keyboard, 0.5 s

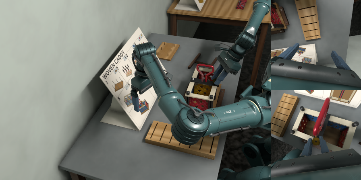R 293 827 1043, -51 85 -10, -20 0 98, 25. L -9 740 837, 0 100 0, -70 0 -72, 110. Base. Camera 954, -5 63 77, 100 8 0

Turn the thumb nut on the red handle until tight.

R> e54 x2
